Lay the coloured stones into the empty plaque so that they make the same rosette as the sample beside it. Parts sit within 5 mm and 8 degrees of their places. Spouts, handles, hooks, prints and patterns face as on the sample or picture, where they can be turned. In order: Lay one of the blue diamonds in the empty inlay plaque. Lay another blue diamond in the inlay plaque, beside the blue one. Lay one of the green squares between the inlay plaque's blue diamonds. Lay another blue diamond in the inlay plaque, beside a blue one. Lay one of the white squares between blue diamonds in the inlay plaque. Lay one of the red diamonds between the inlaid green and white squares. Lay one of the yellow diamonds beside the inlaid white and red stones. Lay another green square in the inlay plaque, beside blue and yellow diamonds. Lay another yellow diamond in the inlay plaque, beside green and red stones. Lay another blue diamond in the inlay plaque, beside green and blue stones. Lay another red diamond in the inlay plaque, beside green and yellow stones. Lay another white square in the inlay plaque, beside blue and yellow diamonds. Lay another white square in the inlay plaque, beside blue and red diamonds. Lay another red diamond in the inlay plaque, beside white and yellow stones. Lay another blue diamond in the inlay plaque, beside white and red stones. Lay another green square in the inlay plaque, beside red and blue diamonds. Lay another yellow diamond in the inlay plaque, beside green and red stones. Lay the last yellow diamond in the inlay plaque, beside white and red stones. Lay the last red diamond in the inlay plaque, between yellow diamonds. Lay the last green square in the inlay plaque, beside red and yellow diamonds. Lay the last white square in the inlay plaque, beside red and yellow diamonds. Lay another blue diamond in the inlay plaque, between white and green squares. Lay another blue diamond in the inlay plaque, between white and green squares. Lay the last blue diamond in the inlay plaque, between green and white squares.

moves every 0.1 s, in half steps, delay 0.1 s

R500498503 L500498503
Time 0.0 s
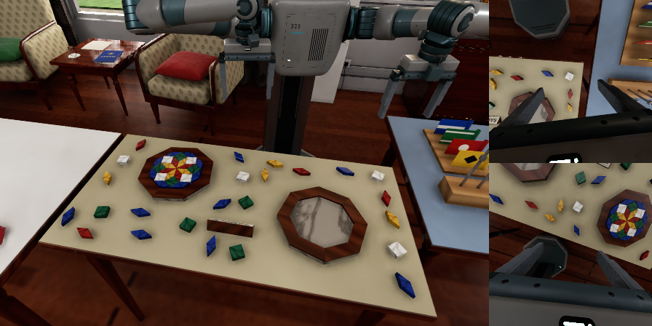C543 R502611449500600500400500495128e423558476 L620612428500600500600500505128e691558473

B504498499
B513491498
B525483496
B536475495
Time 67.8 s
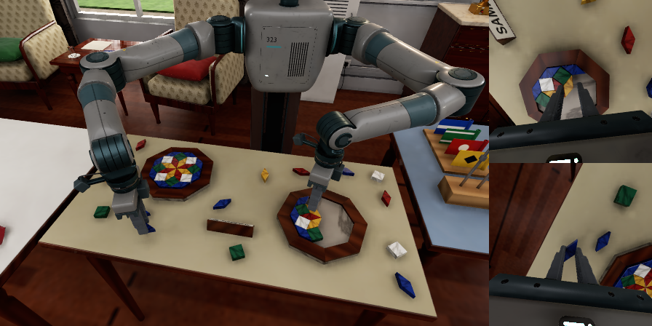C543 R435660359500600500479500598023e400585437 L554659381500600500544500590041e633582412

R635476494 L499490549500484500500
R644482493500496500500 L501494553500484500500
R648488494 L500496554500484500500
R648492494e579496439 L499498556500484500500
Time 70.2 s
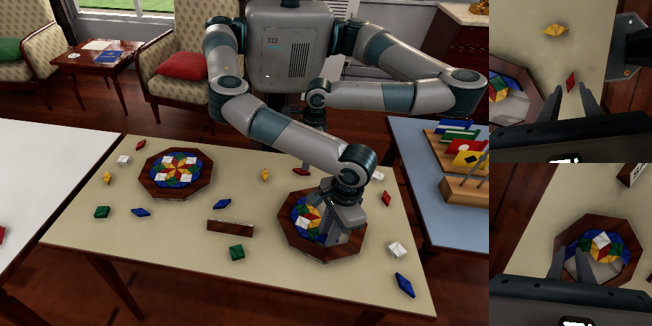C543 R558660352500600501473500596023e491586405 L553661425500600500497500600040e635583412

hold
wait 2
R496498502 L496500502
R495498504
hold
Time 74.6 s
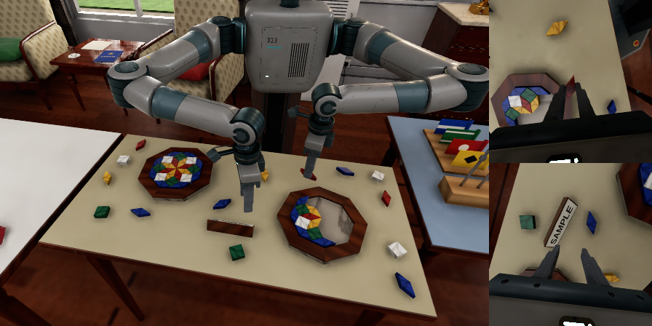C543 R501658381501600499483501598051e424584419 L554657409500600500540500592023e638580414

R368500570502506501500e389494588 L507498453497526500500
R370498571502506501500 L507498453497526500500
R370498571502506501500 L507500453500526500500
R370498571502506501500 L507500453500526500500
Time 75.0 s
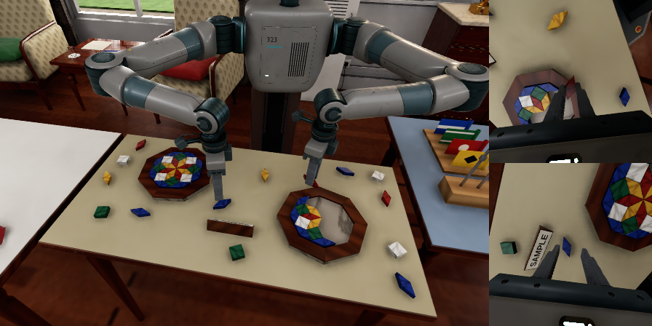C543 R479658391500600499486501599051e405583433 L555657401500600500553500585023e638580414

R371498569502508501500 L506498455500526500500
R371498569502508501500 L506498455498526499500
R371498569 L506498455497526500500
R371498569502506501500 L507498453497526500500
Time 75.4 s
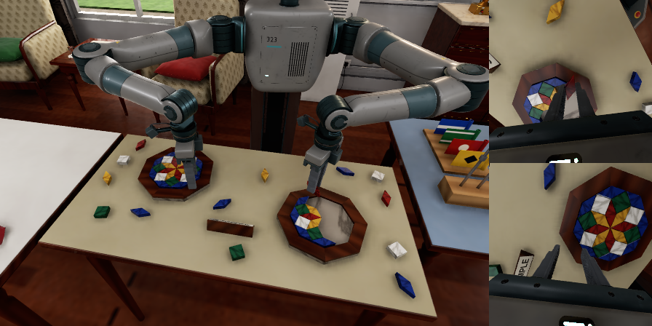C543 R458658402500600499490501599051e389583452 L555657393500600500565500576023e638580413

R371496569502506501500 L508498454499526502500
R371496569502508501500 L508498454500526500500
R371496569 L508498454500526500500
R370498571500506500500 L507498453498528499500
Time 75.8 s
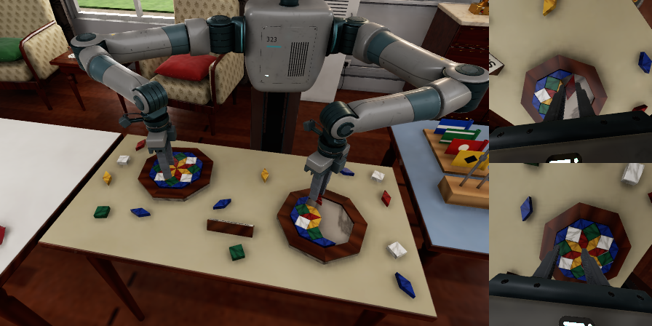C543 R437658413500600500493500600051e378584473 L556657386500600500575500566023e637581413

R370498571500506500500 L507498453498528499500e486498495
R370498571499508502500 L507498453498526499500e486498495
R371498569e485500623 L508498454500526500500e485498494
R375502567500506503500e491502615 L508498454500526500500
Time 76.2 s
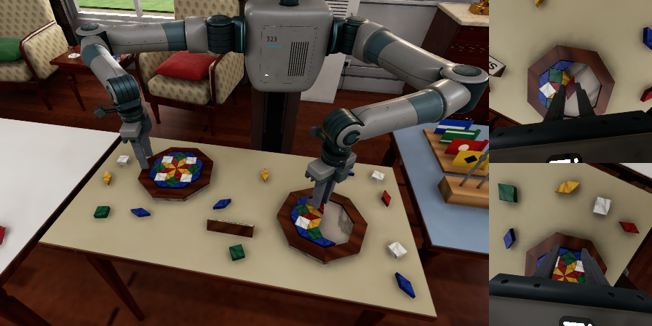C543 R416658423501600500497500600051e372583496 L557657378500600500584500554023e635581412

R380508564502506501500e498506602 L507498453499526502500
R394512557502506501500e502504586 L506500455497526500500
R413516548502506501500e505502565 L506506457497526500500
R445512532e503502540 L507514463498524499500
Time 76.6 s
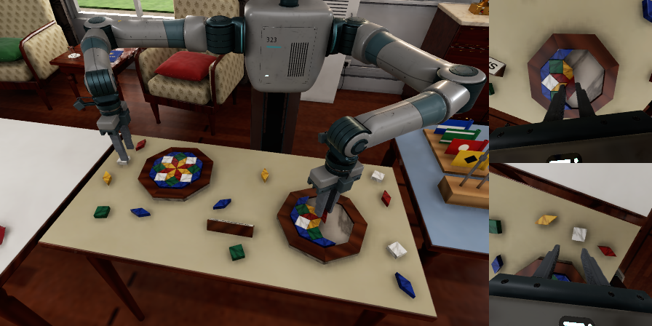C543 R396659433500600500500500600051e370584514 L558657370500600500591500541023e633581412

L505516469500522500500
L504514481500516500500
hold
hold
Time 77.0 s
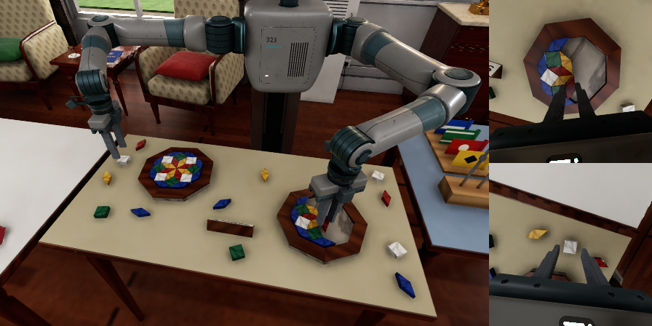C543 R389661437500600500502500600051e371584520 L559659365500600500596500529023e631582411

L502498501
hold
hold
hold
hold
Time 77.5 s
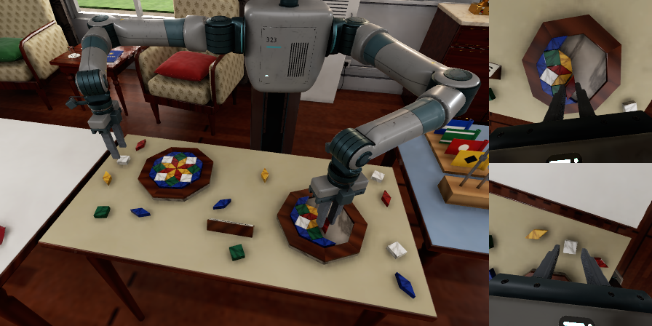C543 R389661437500600500502500600051e371584520 L559660364500600500596500528023e630583411

R504496501 L503496502
hold
hold
L503498502
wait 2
R503512502 L503510502
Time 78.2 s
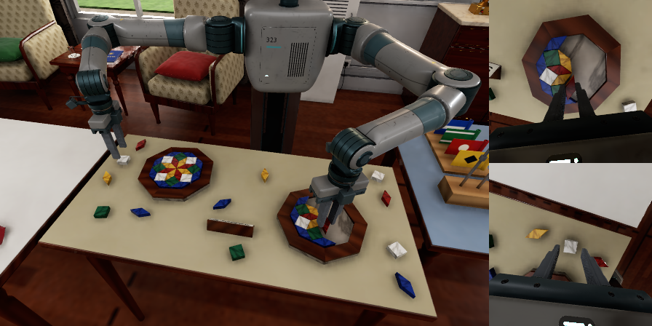C543 R389661437500600500502500600051e371584519 L559660364500600500596500528023e631583411

R503526502 L503520502
R503534502 L502524501
R502534501498502499500 L499520502
R500528503 L497514500
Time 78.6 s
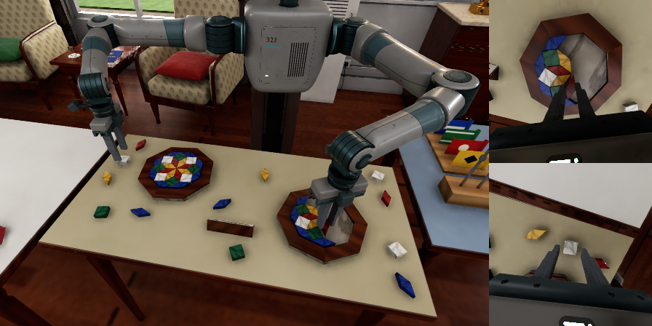C543 R389664437500600501502499600051e371584519 L559662364500600500596500528023e631584411

R500522503 L496510502
R500516503499500502500
R502510501 L499502502
hold
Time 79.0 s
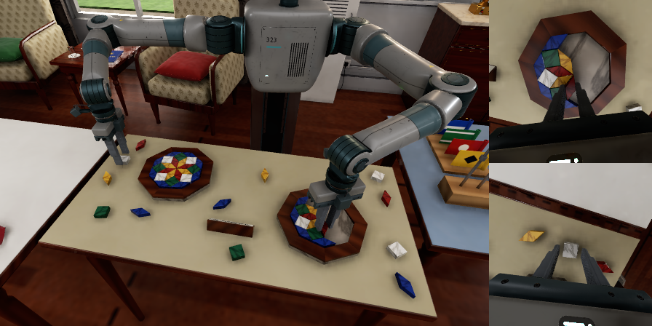C543 R389669437500600500503500600051e371584519 L559664364500600500596500528023e630585410

hold
hold
R503496502500500500460 L502498501500500500510
R502496501500500500460 L502498501500500500507
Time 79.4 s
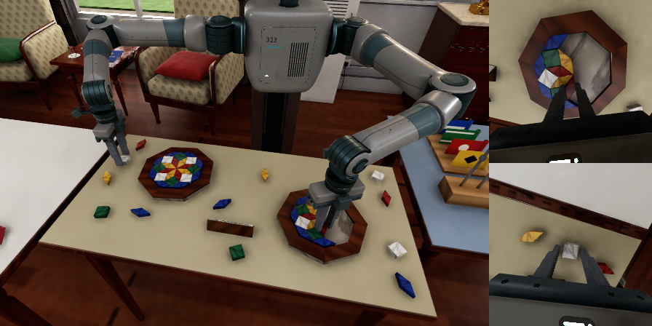C543 R389669437500600500502500600051e371584518 L558665364500600500596500528023e630586410

R502498501500500500460
R502498501500500500490
R503494502500500500490
R504474501500500500490 L503484502
R510452500500502500500 L503472502
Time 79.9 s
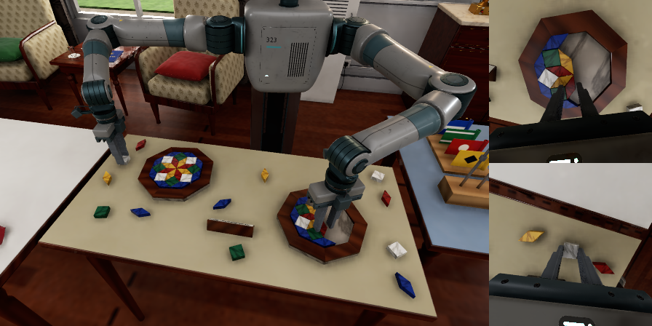C543 R389669437500600500502500600034e371584518 L558665364500600500596500528030e629586410

R525442496500504500500 L509464501
R545444488500508500500 L516468499500498500521
R574456480500508500500 L524474495
R600466471500510500500 L530480492500496500500
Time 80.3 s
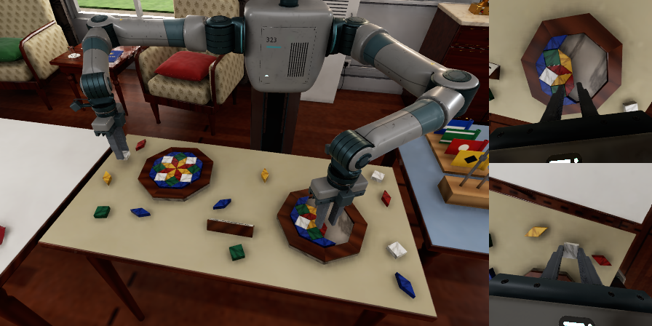C543 R392662436500600500504500600034e371584518 L559660364500600500596500528042e630583411

R622474465500510500500 L536486491
R634480461500510500500 L540492492500496500500
R640486461500510500500 L541496491500496500500
R640492461498510499500 L541498491
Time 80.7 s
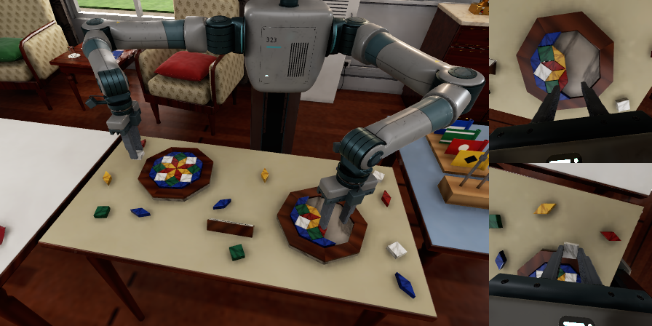C543 R409658431499600500510500599034e371584506 L564658363500600500595500530051e634582412

R643496460500510497500 L543498489500496500500
R643498460500512497500 L544498490
R643496460501512498500 L544498490499496502500
R643496460500512500500 L543498492499496502500
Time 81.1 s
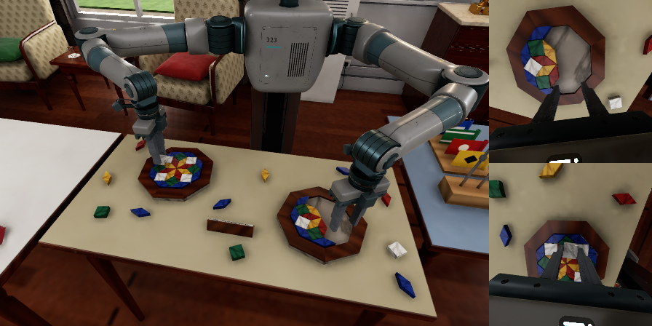C543 R432657424500600500516500599034e374585486 L571658361500600500595500532051e638582413

R643498460500510500500e562478347 L544498490
R643498460498510499500e571474351 L541498491500496500500
R641496459498510499500e581474354 L543498489
R641496459498510499500e591490361 L543500492500496500500
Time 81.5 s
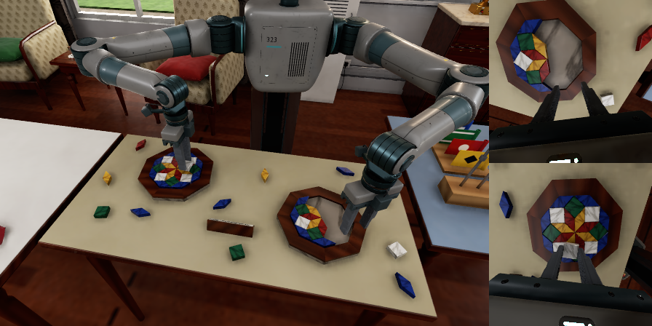C543 R455657417499600500522500598034e383584462 L577658359500600500594500534051e642582415

R643496460498510499500e600498365 L543498492500496500500
R643498460498510499500e607500373 L543498492500496500500
R643498460498512499500e614502380 L544498490500496500500
R643498460500512500500e621504388 L543498489
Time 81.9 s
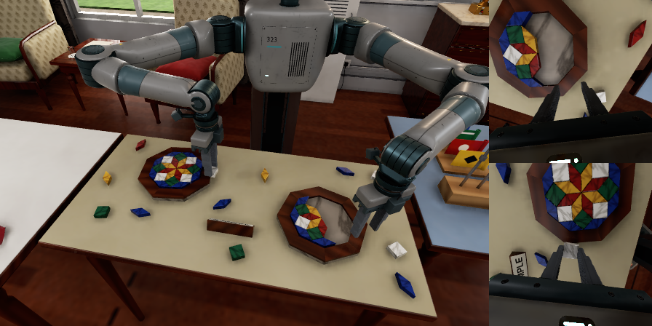C543 R477657410499600500527500596034e398582440 L584658357500600500593500536051e645582417

R641498459500512500500e624504397 L541498491500496500500
R641498459498510499500e627504407 L541498491
R641498459498510499500e629504418 L541498491500496500500
R643496460498510499500e630506426 L541498491
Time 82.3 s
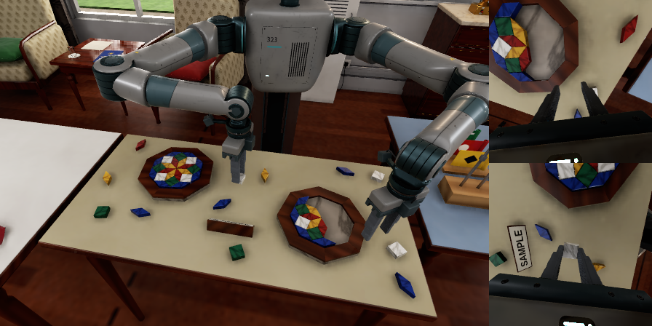C543 R500657404499600500534500594034e418583423 L591658355500600500593500538051e648582418

R643496460498510499500e634506434 L541498491498496499500
R641498462498510499500e636504443 L541498491498496499500
R640498461498510499500 L541498491
R640500461498512499500 L541498491500496500500
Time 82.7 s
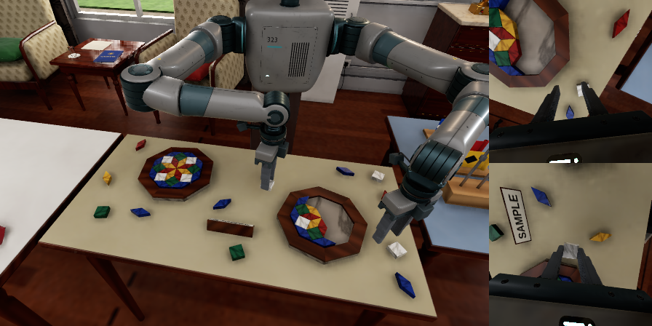C543 R522657397499600500539500592034e440583412 L598658353500600500592500539051e651582420

R638502459498512499500 L539502491500496500500
R631508462498512499500 L536506491
R613514466498510499500 L532512493500496500500
R592516473497508498500 L526514494
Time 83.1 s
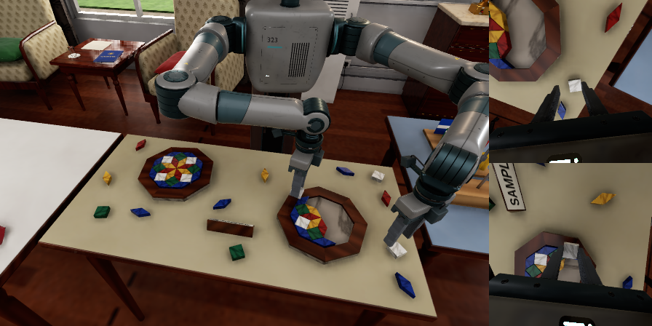C543 R545657390499600501545500589034e462584406 L604659351500600500591500541051e653583421

R557512482497506498500 L517512497
R529506491
hold
hold
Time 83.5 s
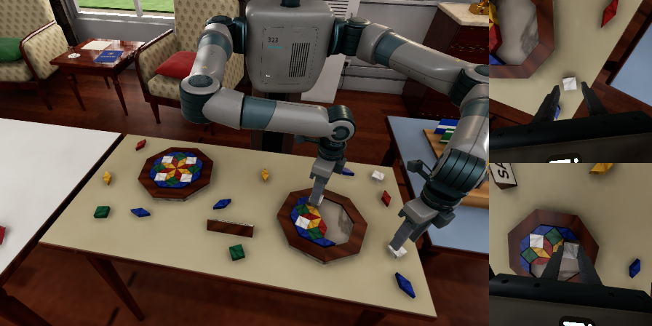C543 R557660387499600500548501587034e474586405 L608661350499600500591500542051e655584422

hold
hold
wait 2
R493498503 L495496504
hold
